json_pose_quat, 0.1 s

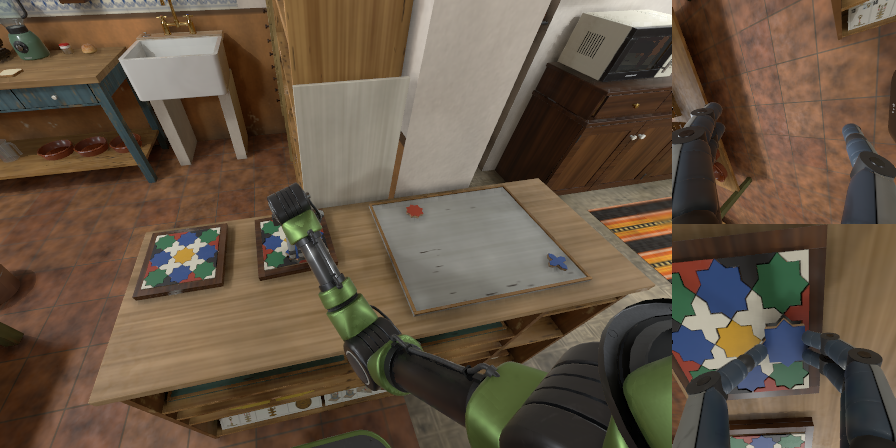R 628 -7 861, -1 0 -100, -100 -3 1, 37, tips 0 -27 144, 12 28 146, -12 27 146. L 166 492 650, 13 42 -90, -27 -85 -44, 126, tips 0 75 145, 12 -74 147, -12 -74 146. Base. Head -12 47. Camera 111 -15 1499, 66 -14 -73, -21 -98 0
{"right": {"position": [0.628, -0.007, 0.861], "rotation": [0.004, 0.719, -0.695, -0.007], "gripper": 0.037, "thumb": [0.000, -0.027, 0.144], "index": [0.012, 0.028, 0.146], "middle": [-0.012, 0.027, 0.146]}, "left": {"position": [0.166, 0.492, 0.650], "rotation": [0.224, -0.962, 0.150, -0.035], "gripper": 0.126, "thumb": [0.000, 0.075, 0.145], "index": [0.012, -0.074, 0.147], "middle": [-0.012, -0.074, 0.146]}, "base": [0.000, 0.000, 0.000], "head": [-0.210, 0.822]}

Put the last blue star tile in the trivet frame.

{"right": {"position": [0.629, -0.007, 0.849], "rotation": [0.008, 0.719, -0.695, -0.005], "gripper": 0.023, "thumb": [0.000, -0.016, 0.141], "index": [0.012, 0.018, 0.144], "middle": [-0.012, 0.017, 0.144]}, "left": {"index": [0.012, -0.074, 0.146]}}
